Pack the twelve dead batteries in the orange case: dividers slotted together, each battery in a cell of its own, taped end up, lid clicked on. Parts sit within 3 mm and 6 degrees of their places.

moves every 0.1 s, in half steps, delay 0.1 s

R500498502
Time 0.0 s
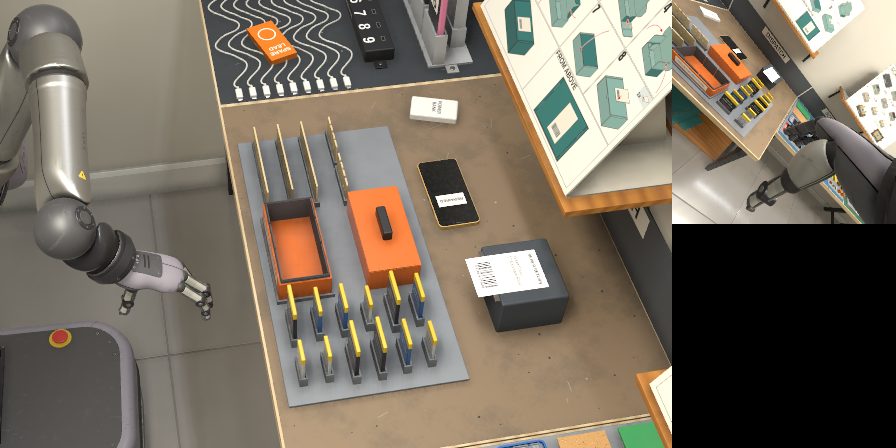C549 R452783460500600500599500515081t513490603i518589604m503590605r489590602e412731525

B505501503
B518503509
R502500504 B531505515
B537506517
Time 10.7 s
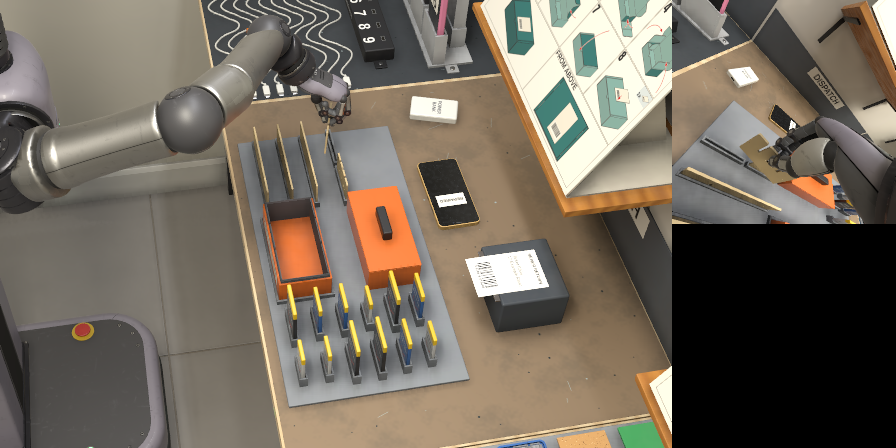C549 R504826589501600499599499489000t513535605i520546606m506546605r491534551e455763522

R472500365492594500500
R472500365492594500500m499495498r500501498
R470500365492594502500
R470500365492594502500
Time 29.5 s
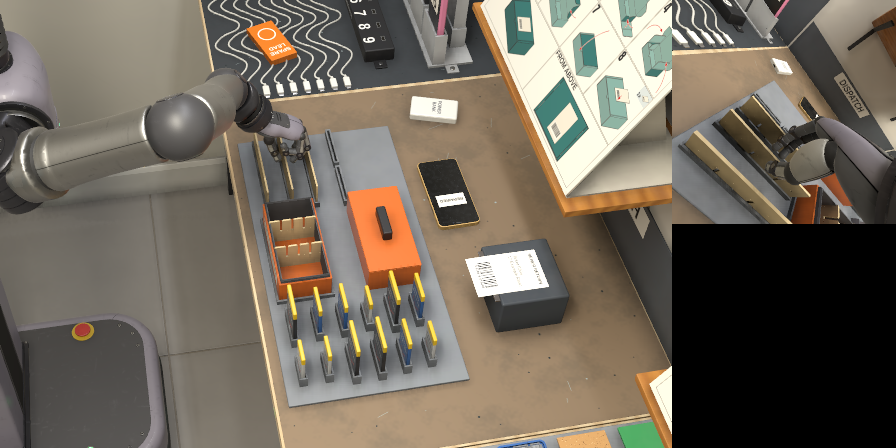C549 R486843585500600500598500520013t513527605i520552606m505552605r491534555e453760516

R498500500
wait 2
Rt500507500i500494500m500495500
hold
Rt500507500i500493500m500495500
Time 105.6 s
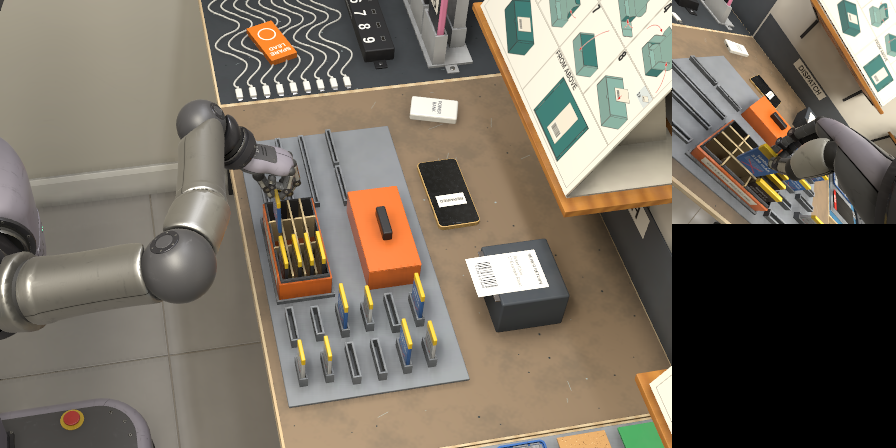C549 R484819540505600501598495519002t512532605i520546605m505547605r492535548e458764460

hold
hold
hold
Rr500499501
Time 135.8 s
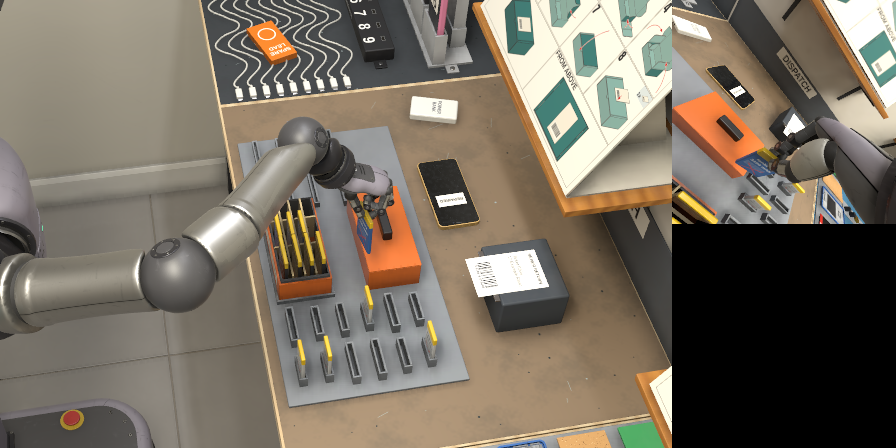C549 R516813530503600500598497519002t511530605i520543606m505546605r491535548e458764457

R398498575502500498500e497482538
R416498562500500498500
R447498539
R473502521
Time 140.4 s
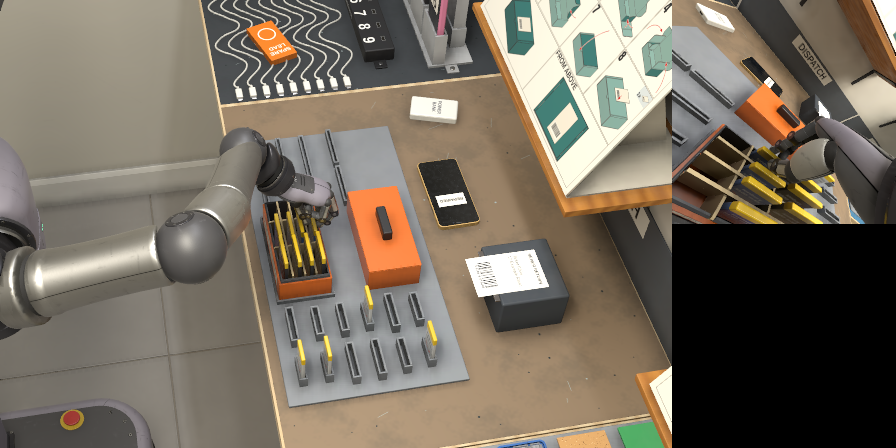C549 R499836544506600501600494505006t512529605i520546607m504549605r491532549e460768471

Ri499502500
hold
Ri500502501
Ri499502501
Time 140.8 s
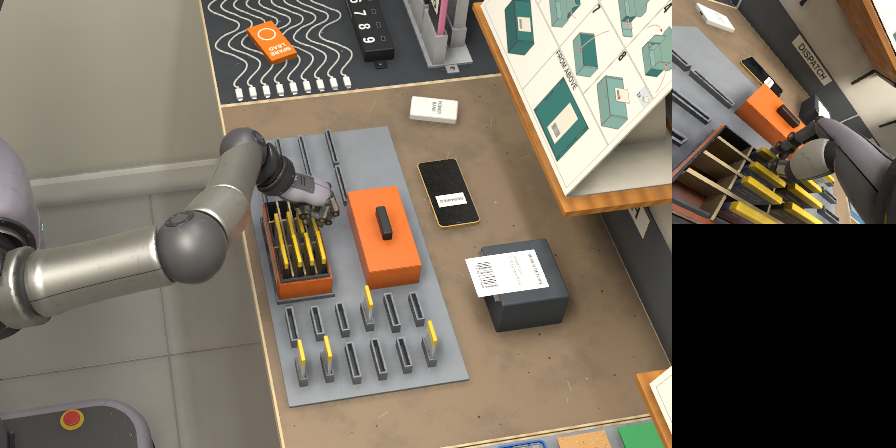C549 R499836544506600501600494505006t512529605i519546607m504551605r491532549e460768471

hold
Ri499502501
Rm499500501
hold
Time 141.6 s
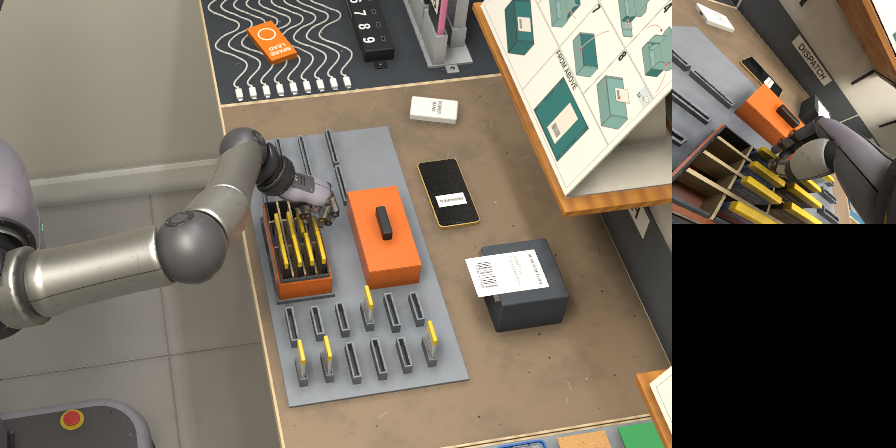C549 R499836544506600501600494505008t512530605i518550607m503551605r491532549e460768471

R498462488i500502500
R497478456500498502500
R496488418500494502500i500502500
R493496384500492504500i500502500
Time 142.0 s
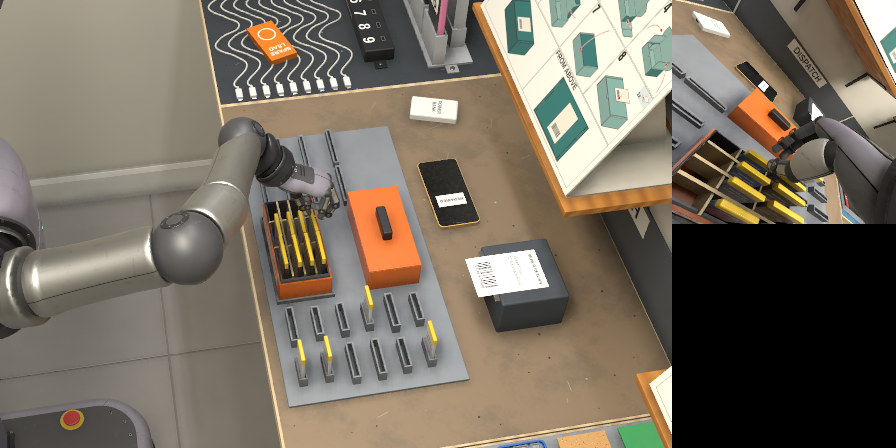C549 R499829542506600501600494505009t512530605i518552607m503551605r491532549e459766468

R491498364500490504500
R488500356498490504500i500502500
R488498356498490504500i500502500e446516355
R488498356498490504500e434526360
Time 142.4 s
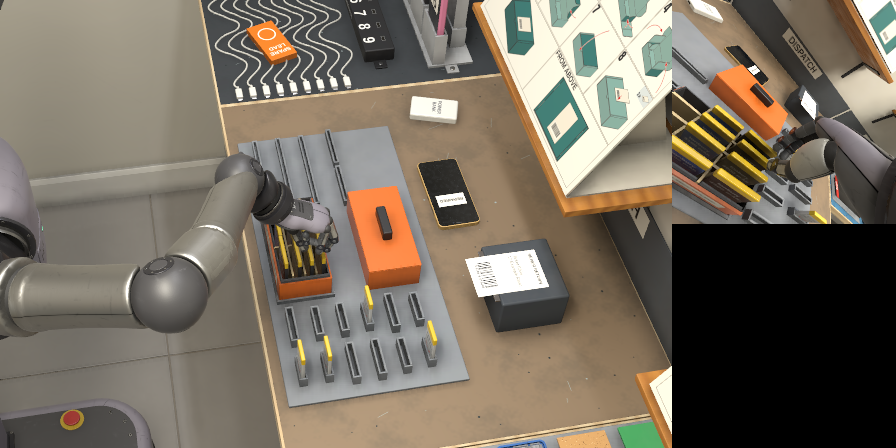C549 R498829521504600502599496510010t512530605i518554607m503551605r491532549e455764447

R490500356498490504500i500502500e425536364
R490504358498490504500i500502500e417542378
R491512368498490504500i500502500e415550392
R491524400i500502500
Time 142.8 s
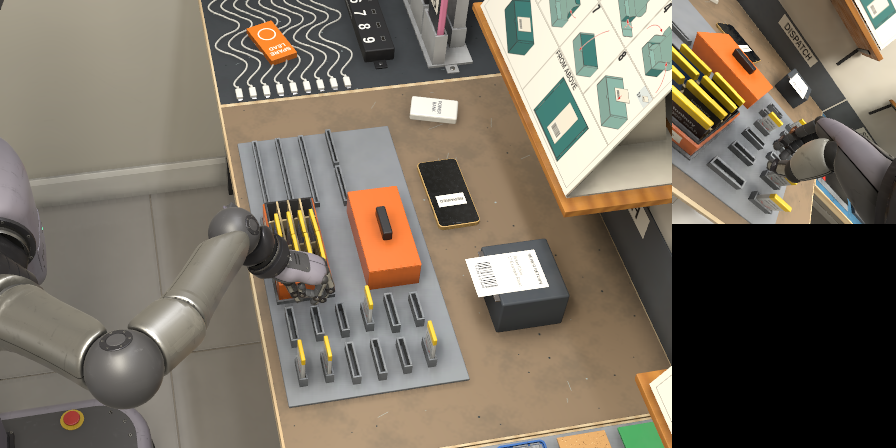C549 R496829497502600501599498516011t512530605i518556607m503551605r491532549e444770424

R494534436498496502500
R497528470
hold
Ri500499500
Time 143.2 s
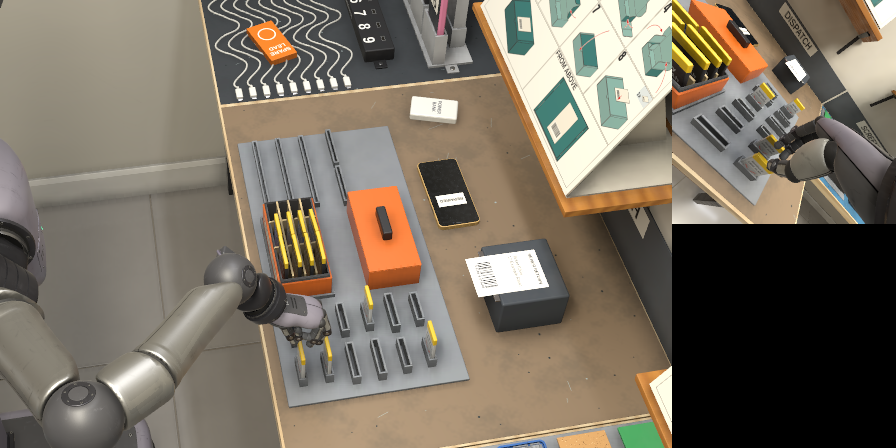C549 R495834483500600500598500520012t512530605i518558607m503551605r491532549e435776413

hold
hold
R500510502t500497499i502494498m502501500r500502506
R500518502
R500528502t500498500
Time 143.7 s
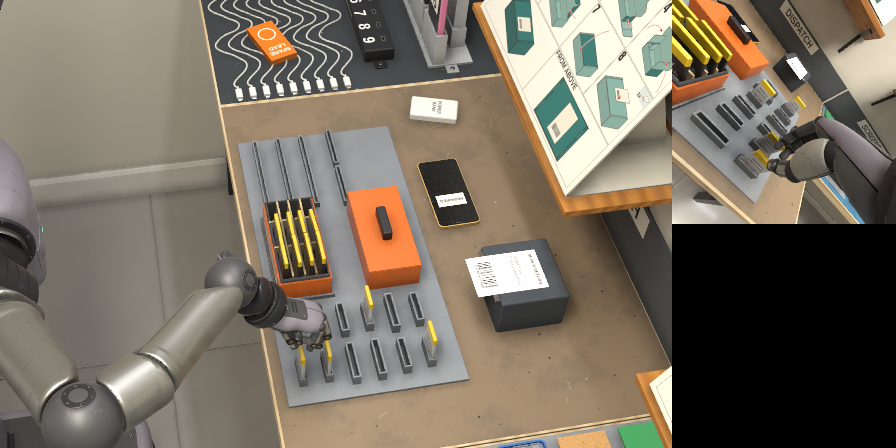C549 R495835482500600500598500519012t512529605i518556607m504551605r491532550e435776413

R500526502r500501502
R500520502
Rr500500501
hold
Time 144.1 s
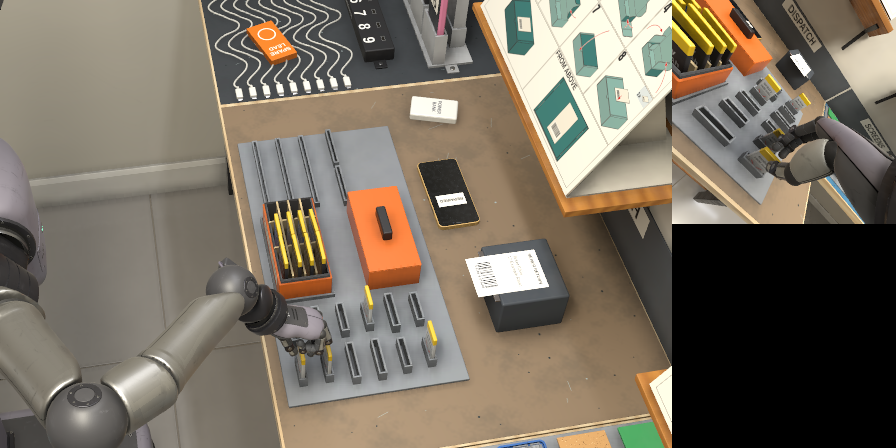C549 R495839482500600500598500519012t512527605i520552605m505552605r491534555e436777414

hold
Rt501505500i500497500m500496500
Ri500496500m500495500
Rt500506500i500496500
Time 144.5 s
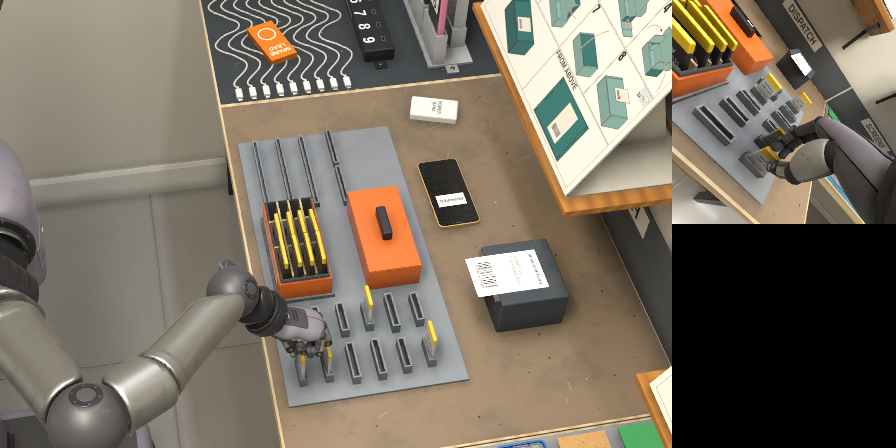C549 R496840482500600500598500519006t513530605i520550605m505549605r491534556e436777414

Rt500505500i500495500m500495500
Rt500501500i500495500m500500499
Rt500504498i499499499m500499499
Rt501509496i499498498m500497498r500500498
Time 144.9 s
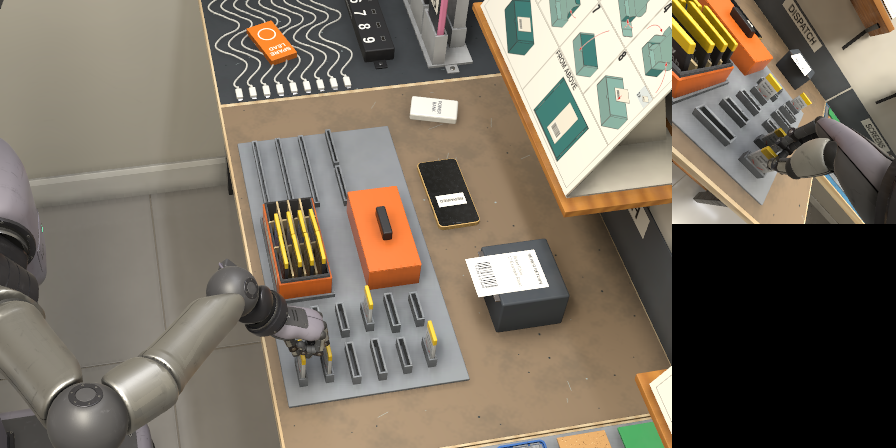C549 R496840482500600500598500519004t512531605i521546606m505548605r491534556e436777414

Rt501512495i499498498m500496498
R498496502t501510497r500500497
R498478502i499496499m499495498
R498452502r500500498
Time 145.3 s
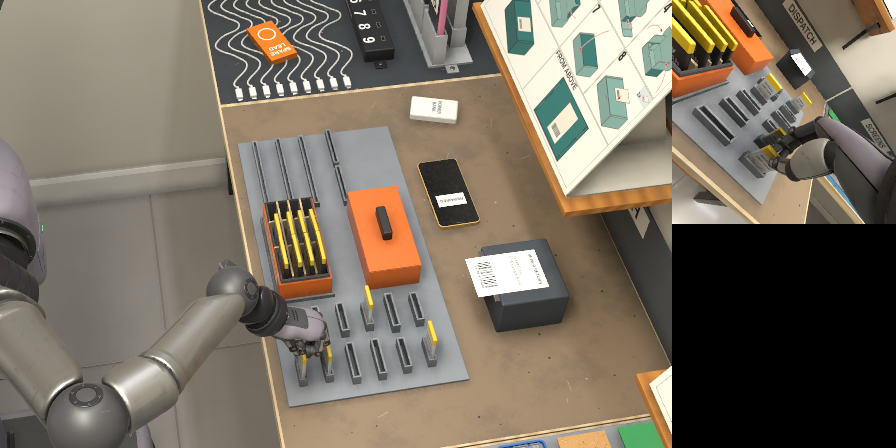C549 R495839482500600500598500519002t513533604i520548605m506548605r491534553e436777414

R498414504r500500498
R496386514
R489384544r500500498
R484402578500500498500
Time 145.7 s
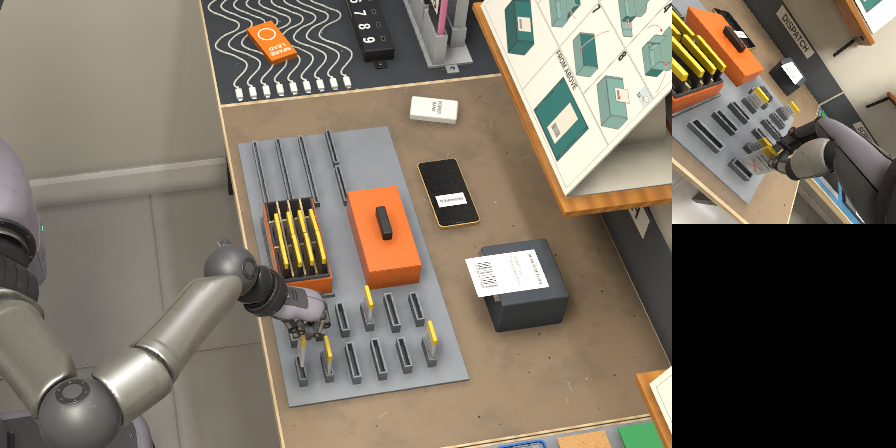C549 R495823484500600500598499519002t512533604i520548605m505547605r491534551e434772414

R477440613r500501498e552442571
R473470633500500496500
R470492641
R470498645502500496500r500501498
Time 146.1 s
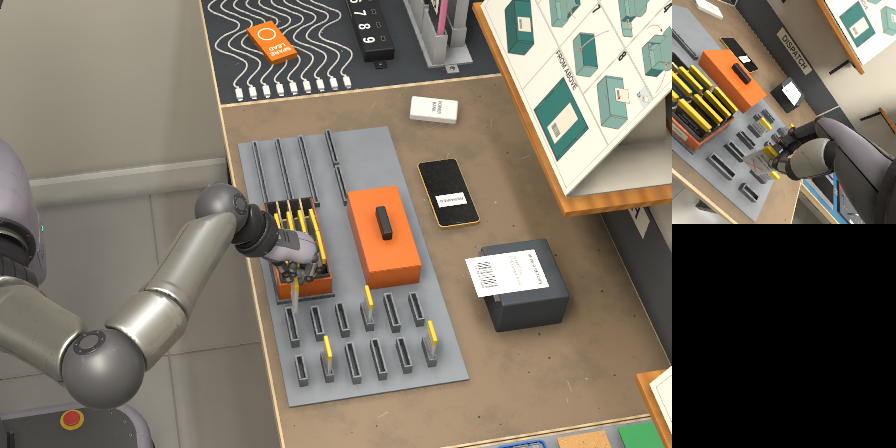C549 R492816501502600500598498519002t512533604i520548605m505547605r491535549e441764423

R470500645
R470500645502500496500
R470500643e539478635
R470498643502500496500e529486635
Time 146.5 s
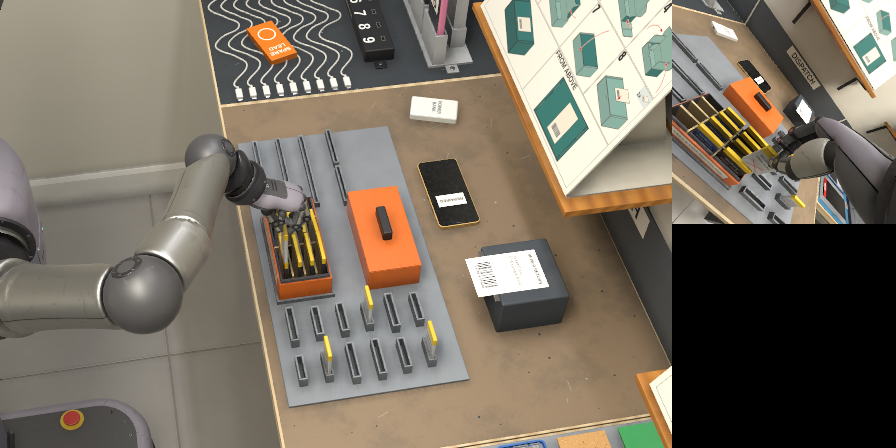C549 R487816528504600500598496519002t512533604i520548605m505547605r491535547e451755449

R470498639502500496500e521494633
R471498629
R479500599
R486502562
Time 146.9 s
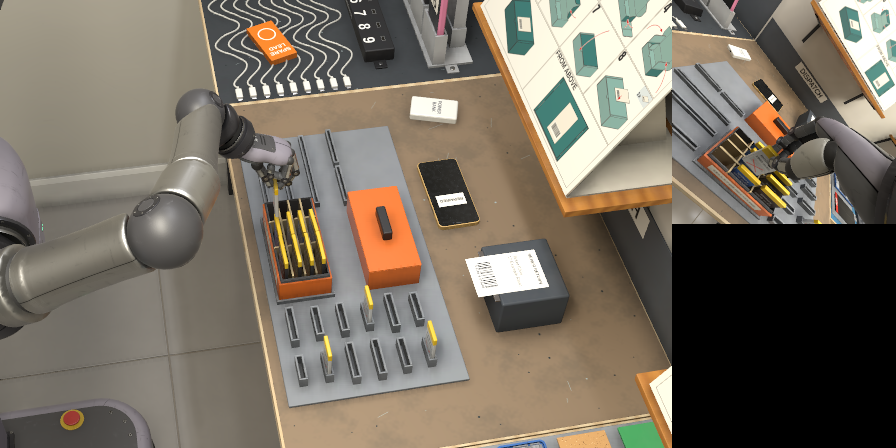C549 R482816549505600501598495519002t512533604i520548605m505547605r491535547e454755470

R493516528
R496532510
R498546502
R500550500
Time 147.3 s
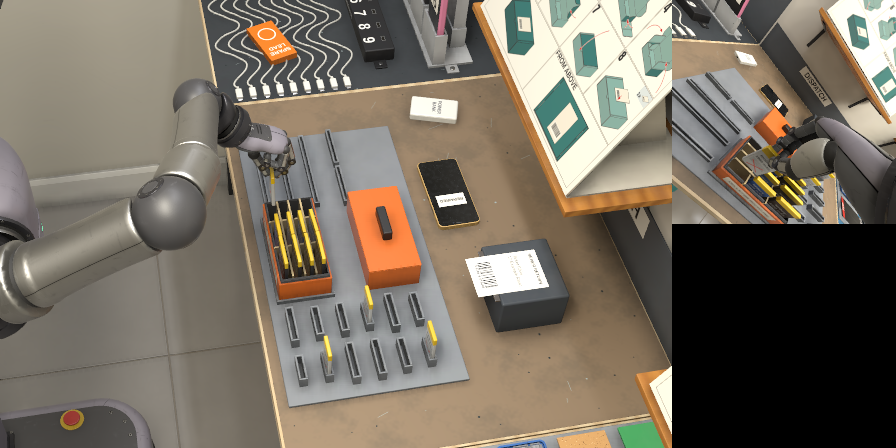C549 R481819553505600501598494519002t512533604i520548605m505547605r491535547e454756474

R498536500
hold
R498504500
hold
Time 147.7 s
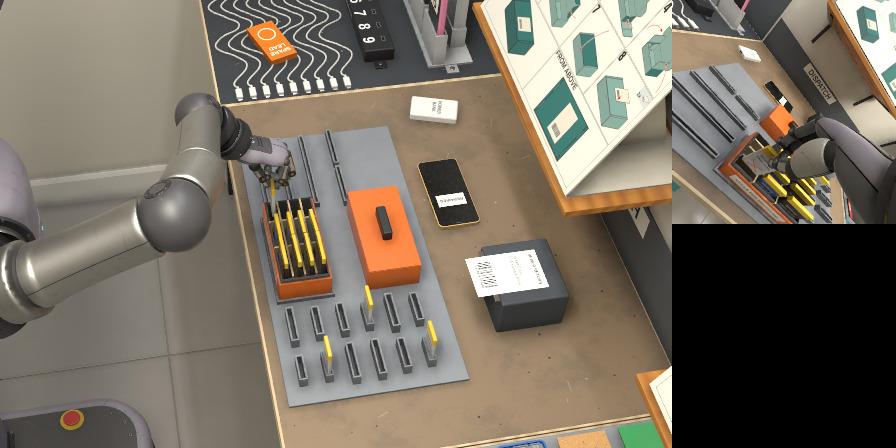C549 R481825553505600501598494519002t512533604i520548605m505547605r491535547e456758475

hold
Rt500508497i499495498r500499500
hold
hold
Rt501509497r500499501
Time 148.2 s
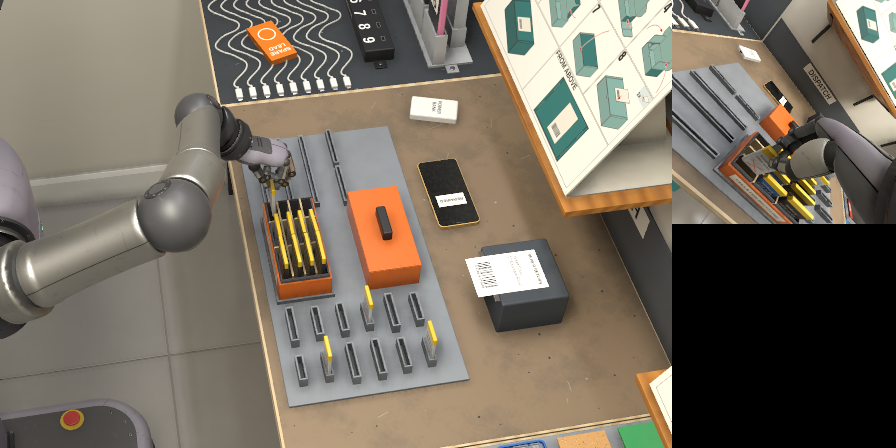C549 R481825553506600501598494519002t512533604i520547605m505547605r491535547e456758475

Ri500496499
hold
hold
hold
hold
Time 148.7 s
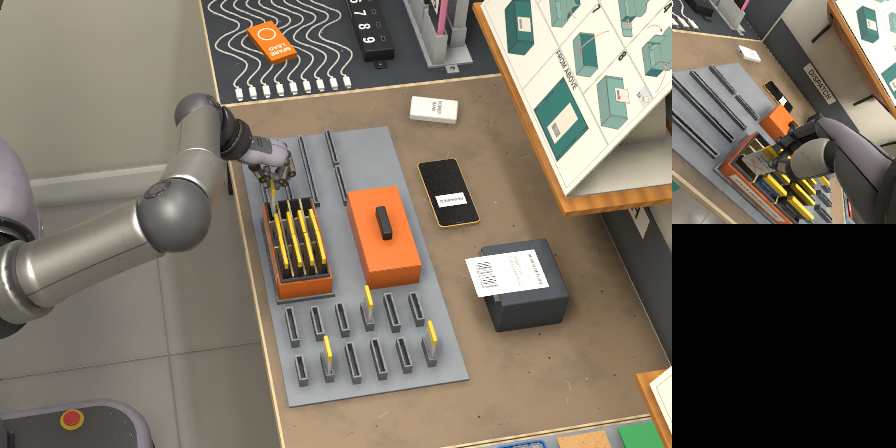C549 R481825553506600501598494519002t512533604i520547605m505547605r491534548e456758475

R498502500500500498500
R498506500
R496514500500498498500
R498520502
R498530502
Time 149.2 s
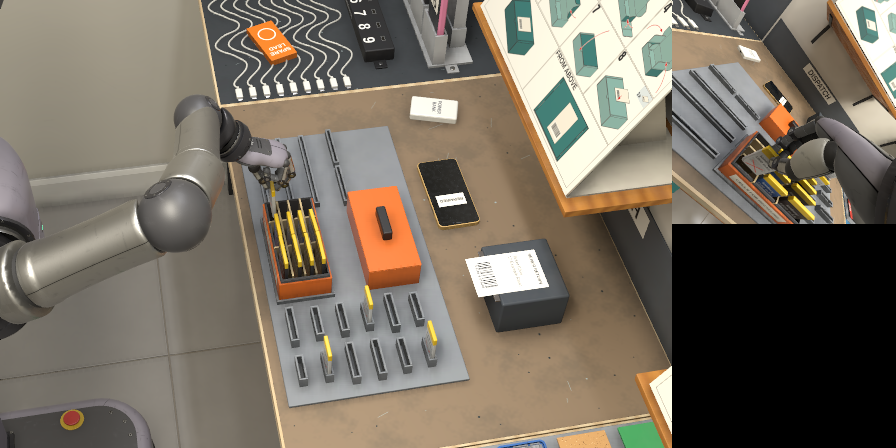C549 R481826553506600501598493519002t512533604i520547605m505547605r491534548e456758475

R498540500
R498548500
R498548500
R498540500
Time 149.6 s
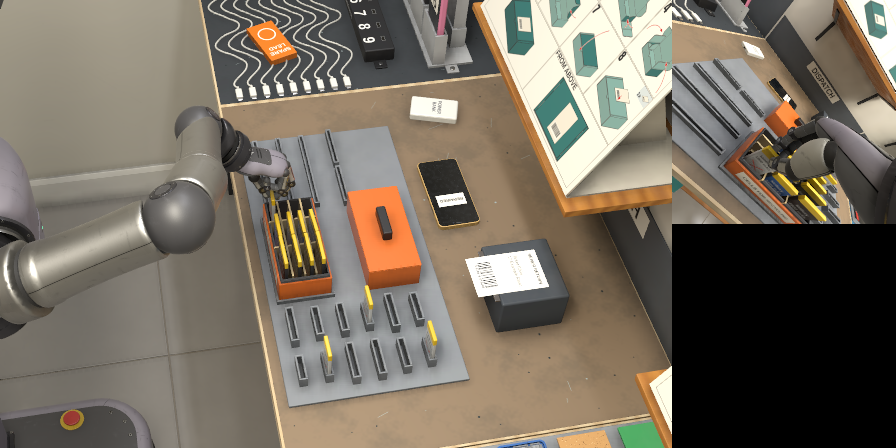C549 R481832553507600501598493520002t512533604i520547605m505547605r491534548e457761477

R500530500
R498518500
R498512500
hold
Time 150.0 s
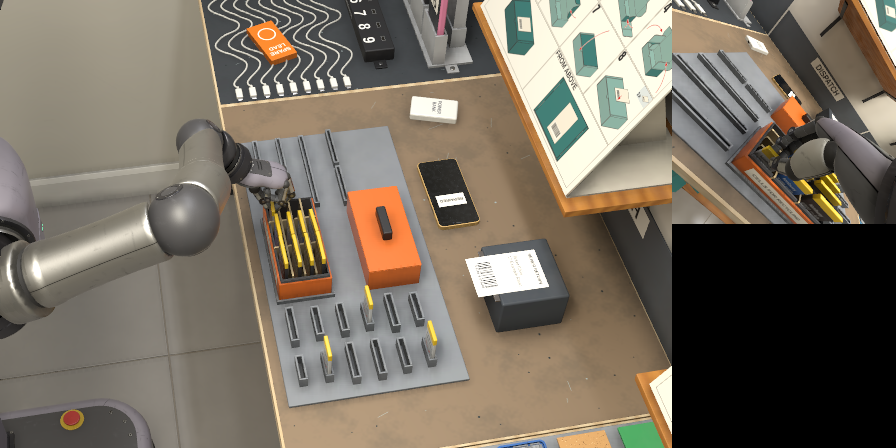C549 R481838553506600501598493520002t512533604i520547605m505547605r491534548e458764478

hold
hold
hold
R500498502t500501500i500502500m500502500r500499500
Rt501500500m501502500
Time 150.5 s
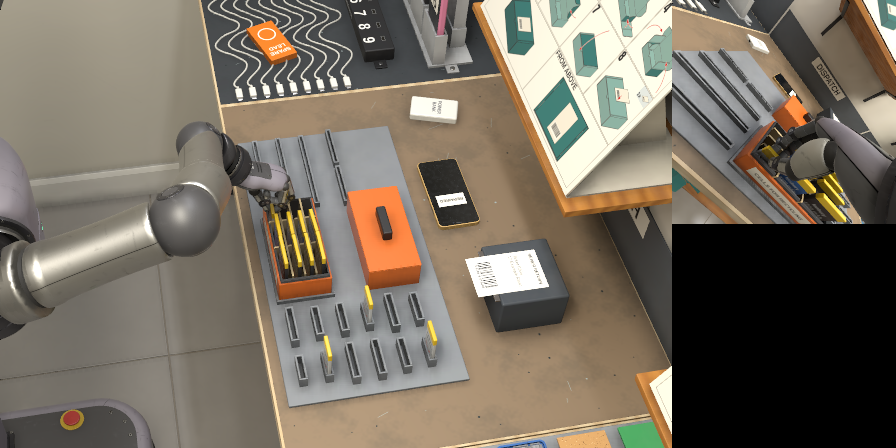C549 R481839553507600501598493520003t512532605i520547605m505548605r491534548e458764478

Rt500501500m501502500
Rt500501500i500502500m501502500r500499501
Ri500502500m500502500
Rm500502500
